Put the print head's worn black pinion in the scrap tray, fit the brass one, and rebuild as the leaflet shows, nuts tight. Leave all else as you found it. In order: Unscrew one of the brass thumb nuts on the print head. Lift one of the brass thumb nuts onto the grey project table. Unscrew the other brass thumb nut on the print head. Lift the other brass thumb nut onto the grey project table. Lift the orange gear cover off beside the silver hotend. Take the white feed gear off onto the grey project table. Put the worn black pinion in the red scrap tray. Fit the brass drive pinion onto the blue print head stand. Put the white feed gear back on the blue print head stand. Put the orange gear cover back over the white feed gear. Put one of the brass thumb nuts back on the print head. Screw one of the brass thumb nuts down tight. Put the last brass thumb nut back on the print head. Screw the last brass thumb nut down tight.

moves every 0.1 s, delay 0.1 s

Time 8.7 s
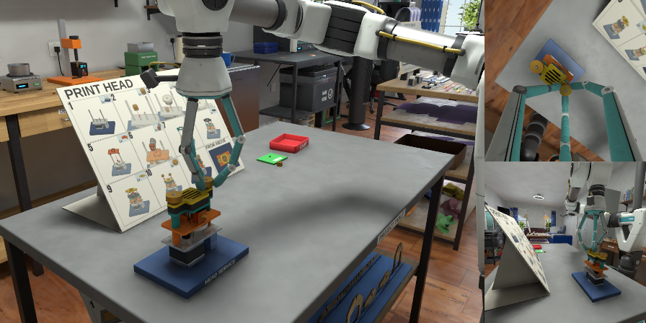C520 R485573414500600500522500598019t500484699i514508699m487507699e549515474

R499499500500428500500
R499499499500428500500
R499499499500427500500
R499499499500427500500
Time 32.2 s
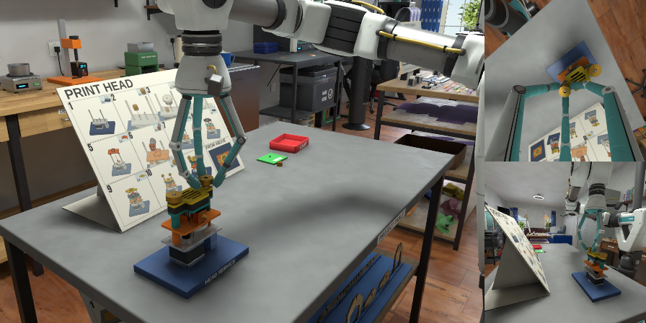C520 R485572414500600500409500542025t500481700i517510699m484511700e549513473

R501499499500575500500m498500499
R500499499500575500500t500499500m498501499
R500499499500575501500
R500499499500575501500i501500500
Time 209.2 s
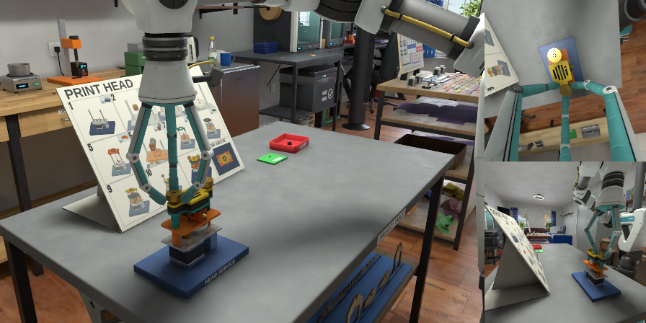C520 R474572400500600500534500406027t500479699i517510699m483510699e544498455

R501499499500424500500
R501499499500424500500t500499500m498501500
R500499499500424500500i501500501
R501499499500424500500t500498501
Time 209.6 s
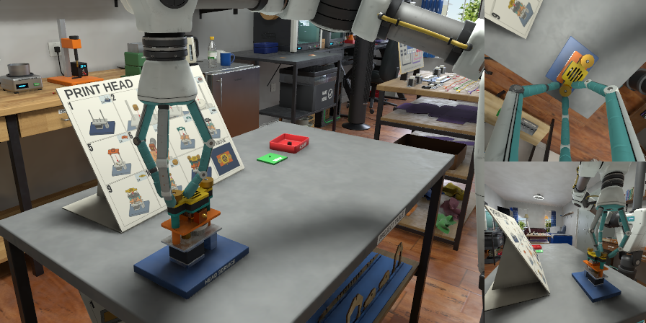C520 R474572400500600500594500467030t500479699i519511699m481511699e543502456

R500499499500424500500
R501499499500424500500
R501499499500424500500
R501499498500424500500
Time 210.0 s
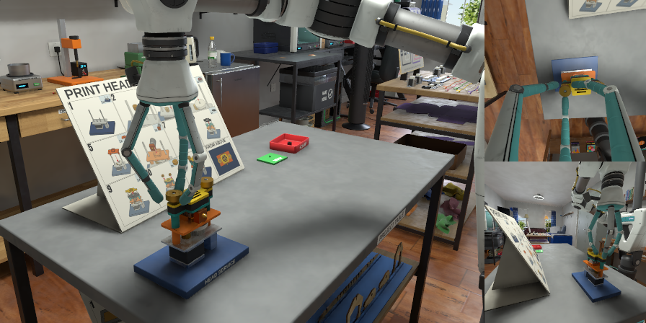C520 R474572400500600500585500552031t500478700i519511700m481511699e542505457

R500499498500424500500
R500500499500424500500
R500500499500424500500
R501499499500424500500
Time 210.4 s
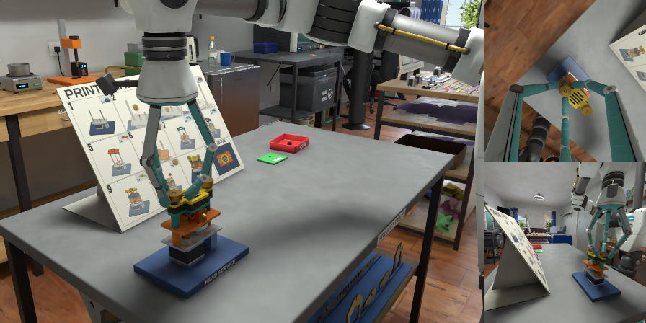C520 R474572399500600500513500599031t500478700i519511700m481511699e541508457

R501499499500424500500
R501499499500424500500
R500499499500424500500
R500499499500424500500
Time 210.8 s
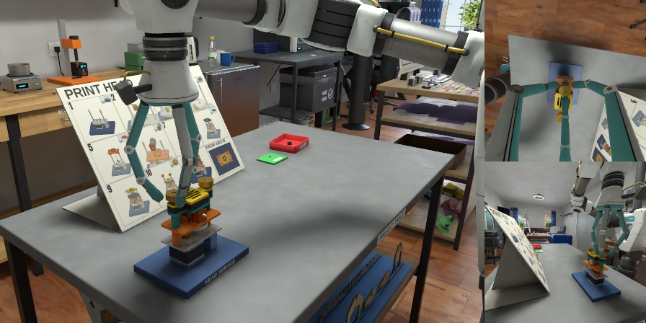C520 R474572400500600500432500573031t500478700i519511700m481511699e541511457

R501499499500424499500
R501500499500437500500
R501499499500460500500
hold
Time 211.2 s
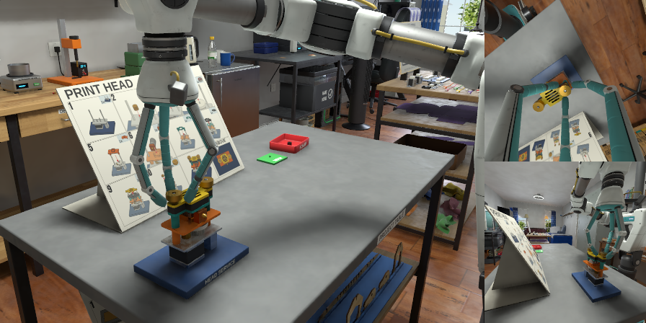C520 R474572399500600500401500512031t500478700i519511700m481511699e540512457

hold
R500499499
hold
Rt500503500i497499500m501499501
Rt500505500i495497500m503498501
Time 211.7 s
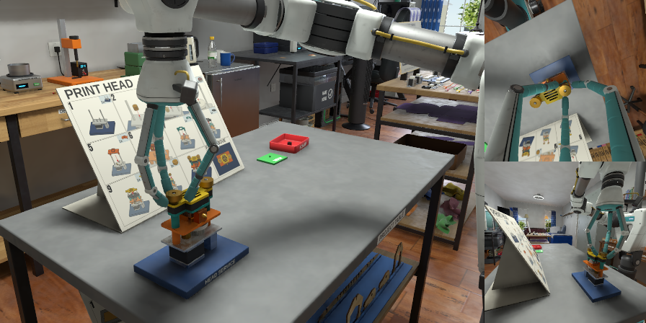C520 R474572399500600500400500502030t500478700i519511700m481511699e540512457

Rt500505500m504498500
Rt500505500i495497500m505497500
Rt500500499i495497500m505497500
Rt500502499i498499499m501499499
Rt500508497i491495496m509495496
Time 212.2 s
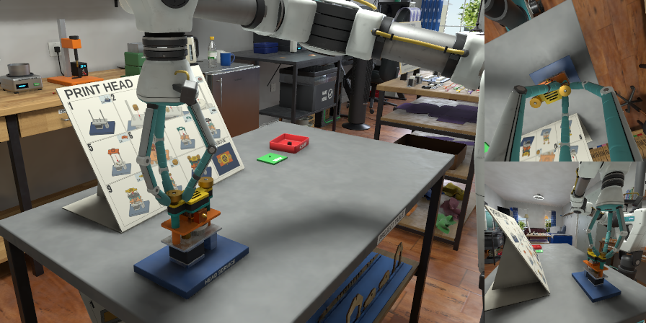C520 R474572399500600500400500503022t500482699i515508700m485509700e540512457

Rt500515496i483490493m516491493
R501499499500504500500t500518494i478487490m521488491
R500499499500525500500
R500499499501548500500m520489492
R500499499501566500500
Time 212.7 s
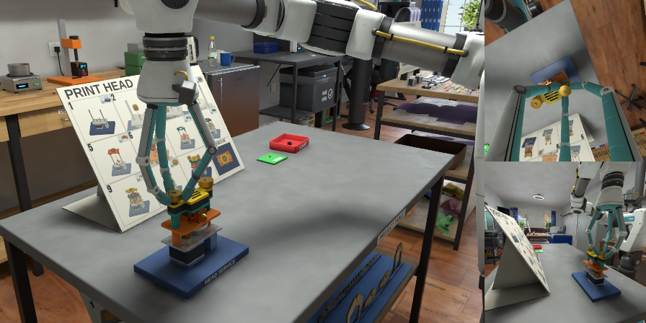C520 R474572400500600500401500517019t500484699i514508699m486508699e540512457

R500499499501574500500e502492499
R500499499500576501500
R500499500500577501500
R499499500500576501500
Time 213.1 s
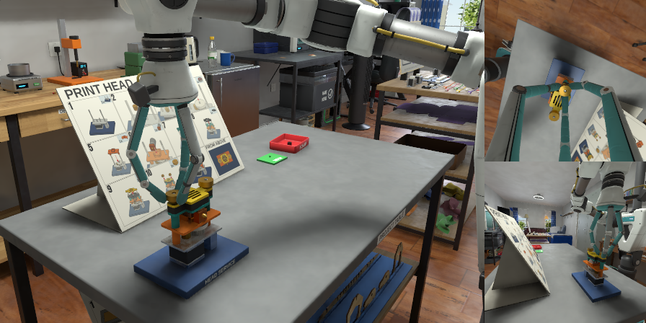C520 R474572400500600500447500585019t500484699i514508699m486508699e541509457

R499499500500576500500
R499499500500576500500
R500499500501577500500
R500499500501577500500
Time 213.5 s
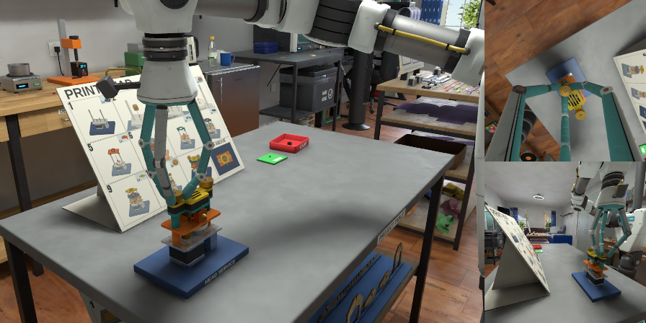C520 R474572399501600500532500595019t500484699i513508699m486507699e541507457

R500499500501577501500m521491492
R500499501501576501500
R501499501501576500500
R500499501500577500500
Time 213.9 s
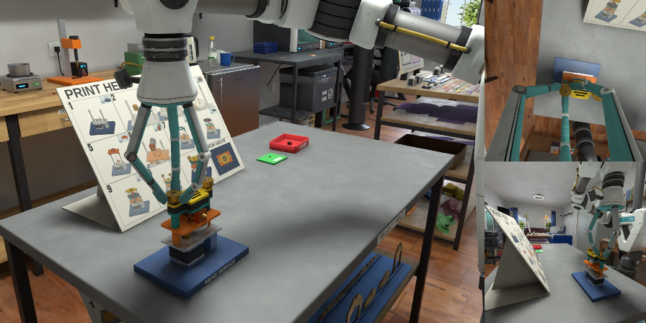C520 R474572399500600500594500535019t500484699i513508699m486508699e542504456

R501499501500577500500
R501499501500577501500
R501499500501576500500e503487496
R501499500501576500500
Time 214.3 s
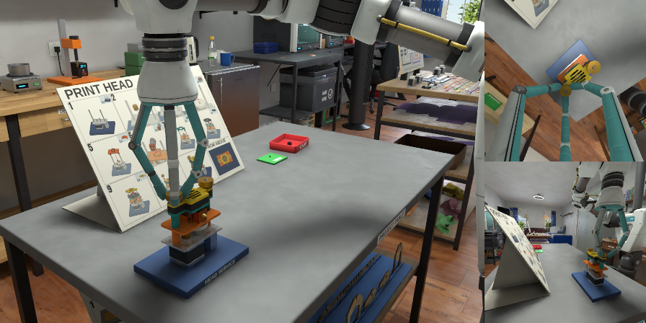C520 R474572399500600500586500448019t500485698i514508699m486509699e543501456

R502499500501576500500
R502499500500577500500
R502499500500577500500
R502499499500577500500t500514496i479486491m520488492
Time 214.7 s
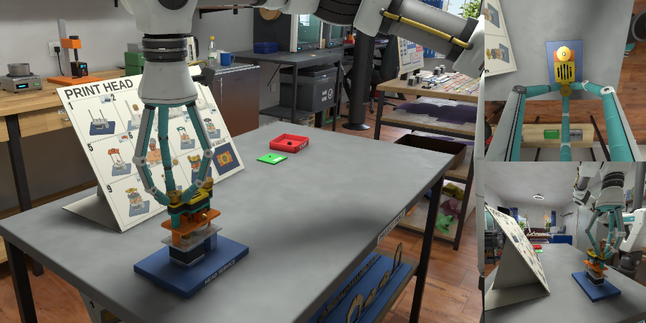C520 R474572400500600500514500401019t500485698i514508699m487509699e544496455

R502499499501572500500
R501499499501551500500
R501499499500528500500
hold
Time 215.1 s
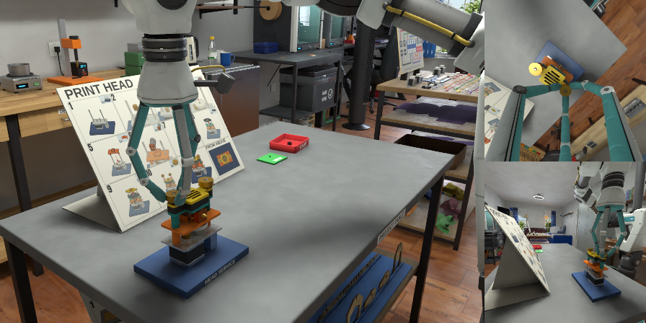C520 R474572400501600501443501418019t500484699i514508699m487509699e545493453

hold
Rt500515495i478488491
hold
R501499499500499500500t500508498i489494496m510494497
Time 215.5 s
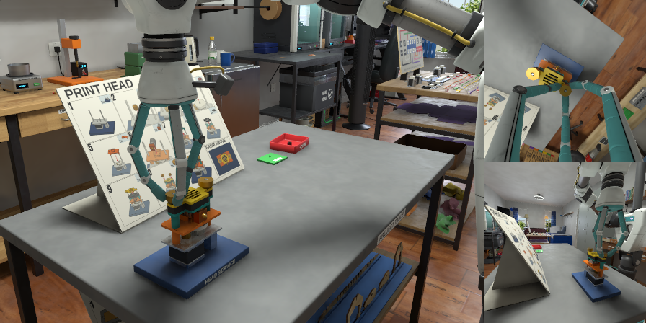C520 R474572400501600500439501421019t500484699i514508699m487508699e545493453

R501499499500498500500t500500501i500499500m501500500
R501499499500485500500t500499500i501500500m499500500
R501499499500462500500t500499500i501500500m499501500
R501499499500441500500t500498499i502500499m499501499
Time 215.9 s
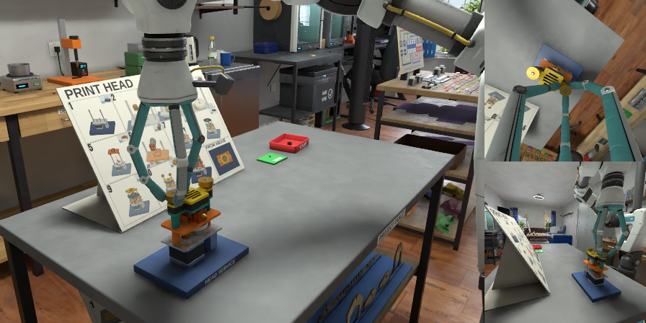C520 R474572400501600500447500415023t500482699i516509700m485509700e545494453

R501499499500429500500t500497500i502501500m499502500
R501499499500425500500t500497500i503501500m498502500
R501499499500424500500i502502500m497501500
R501500499500424500500t500499500
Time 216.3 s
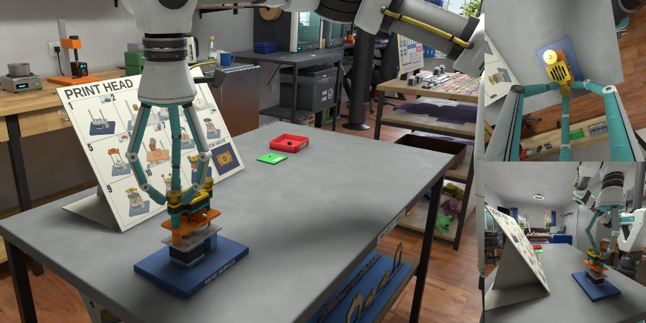C520 R474572400500600500524500403028t500479699i519510699m483511699e544498455

R500499499500424500500t500499500
R500499499500424500500t500499500
R500499500500424500500
R501499499500424500500
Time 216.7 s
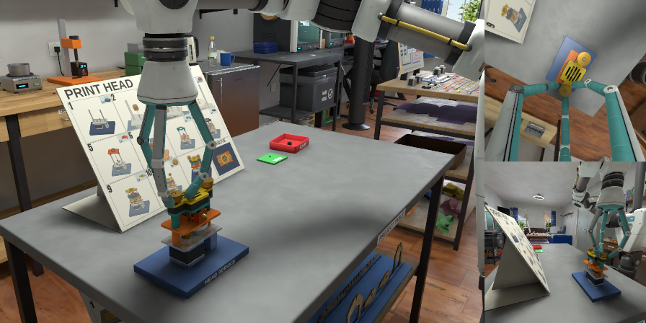C520 R474572400500600500590500457031t500478699i519511699m481511699e542502456

R501499499500424500500
R500499499500424500500
R501500499500424500500
R500499499500424500500
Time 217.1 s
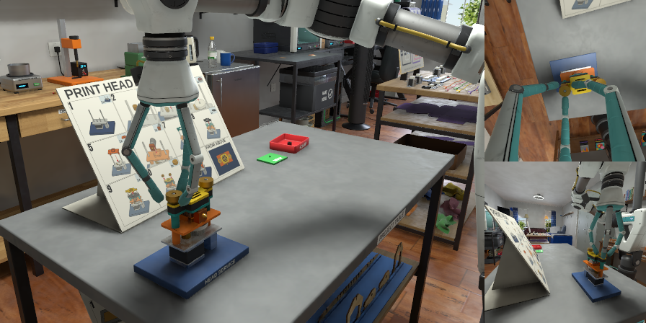C520 R474572400500600500590500543031t500478699i519511699m481511699e542506457

R501499499500424500500
R500499499500424500500
R500499499500424500500
R500500499500424500500
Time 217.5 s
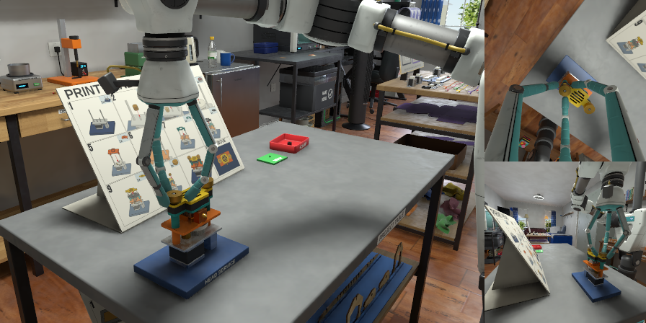C520 R474572400500600500524500597031t500478699i519511699m481511699e541509457

R501499499500424500500
R501500499500424500500
R501499499500424500500
R501499499500424499500
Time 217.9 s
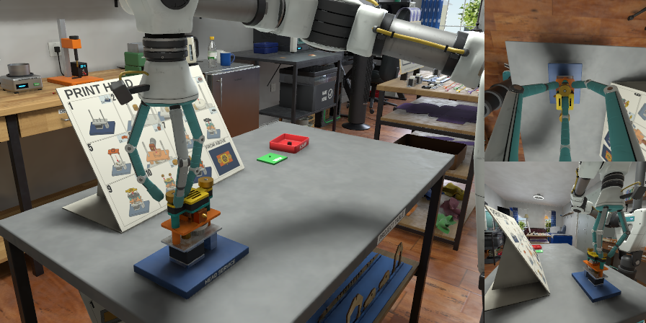C520 R474572400500600500440500580031t500478699i519511699m481511699e541511458

R500499499500424499500
R500499499500437500500
R500499499500461500500
hold
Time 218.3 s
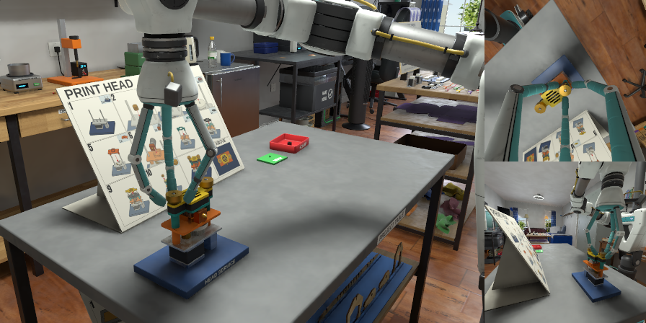C520 R474572400500600500401500511031t500478699i519511699m481511699e540513457

hold
hold
hold
Rt500502500i498499500m501499500
Rt500504500i496498500m503498500
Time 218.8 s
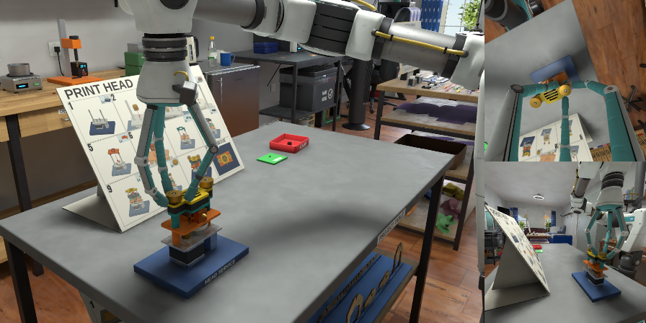C520 R474572400500600500400500503030t500478699i519511699m481511699e540513457

Rt500504500
Rt500504500i496498500m503498500
Rt500499500i500501500m503498500
Rt500499500m503498500
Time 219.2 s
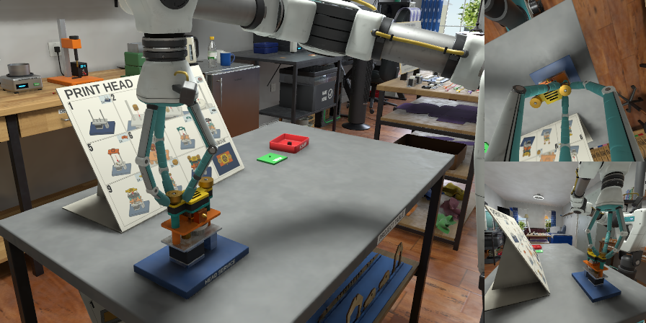C520 R474572400500600500400500503024t500481700i516510700m485508699e540513457

Rm503498501
Rt500503499i497498499m502499499
Rt500508498i490494497m508496497
Rm509495496
R501499499500503500500t500509497i489493496m511494496
R501499499500524500500t500510497i487493495m513493495
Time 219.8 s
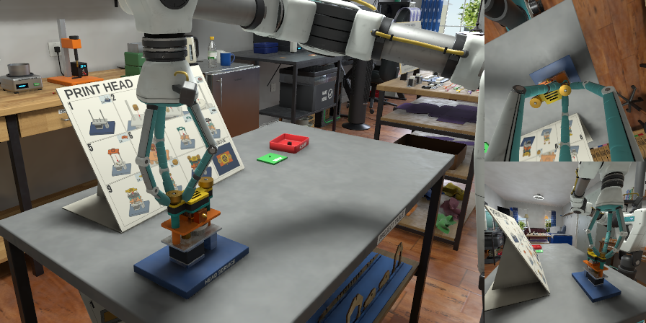C520 R474572400500600500400500504021t500482699i515509699m487507699e540513457

R501499499500548500500i486492495m513492495
R501499499500566501500i485493495e501492500
R501499499501574501500
R501499499501576501500t500511497i484493495m514491495
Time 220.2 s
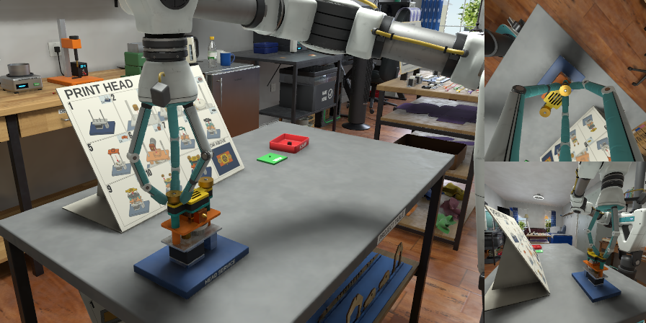C520 R474572400500600500422500563020t500483699i515508699m487508699e541510457

R501499499500577500500t500513496i482492494m516490494
R500499499500576500500t500514495i480491492m518489492
R500499499500576500500t500515495i479490492m519488492
R501499499500576500500
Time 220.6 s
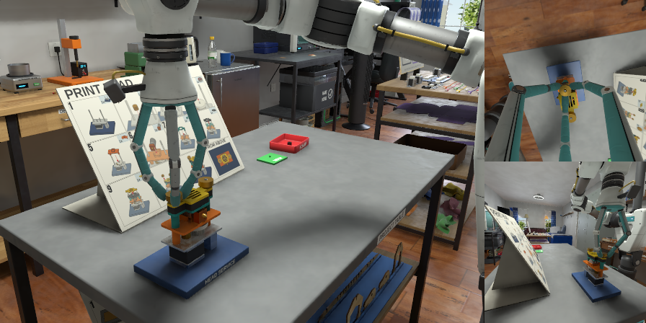C520 R474572400501600500500500600019t500483698i514508699m487508699e541508457

R501499499500577501500i480491492
R501499499501577501500
R501499499501577501500
R500499499500576500500
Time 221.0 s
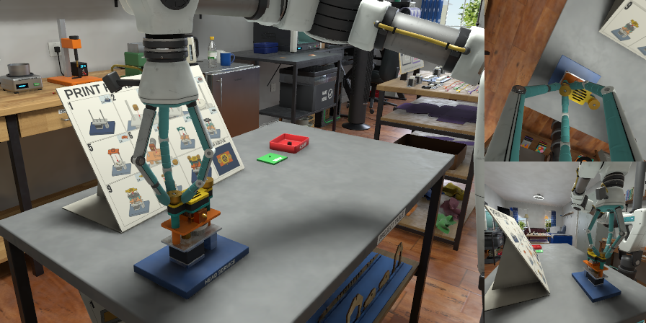C520 R474572399500600501578500563019t500483698i514508699m487508699e542506457

R500499499500576500500
R500499499500576500500
R500499499501576500500i479492492m519488492
R501499499501577500500
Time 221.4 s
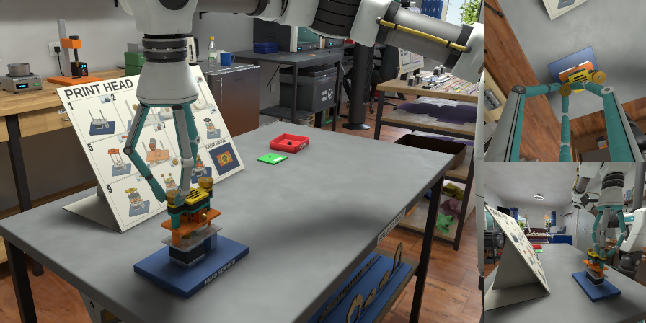C520 R474572399501600500598499480019t500484698i514509699m487508699e542503456

R500499499500577501500
R500499499500577501500
R501499499500576501500e503488497
R500499499500576500500
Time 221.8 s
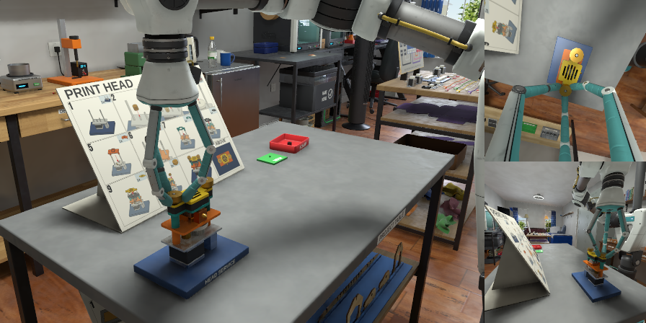C520 R474573399500600500545500411019t500484698i513511699m486506699e543499455

R501499499500576500500t500513496i481488492m521490492
R500499499500576500500
R500499499500572500500i482487492m522492492
R500499499500552500500
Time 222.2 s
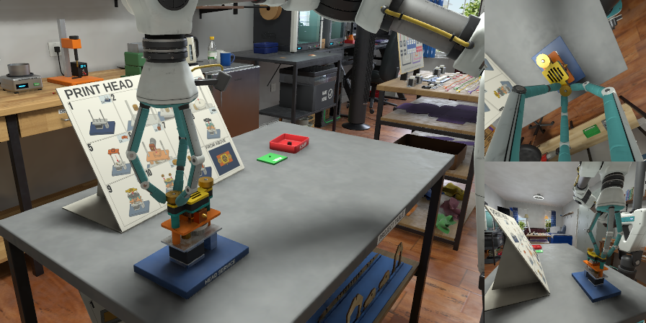C520 R474573400500600500461500408019t500484698i513510699m486506699e544495454

R501499499500528500500
R501499499
hold
hold
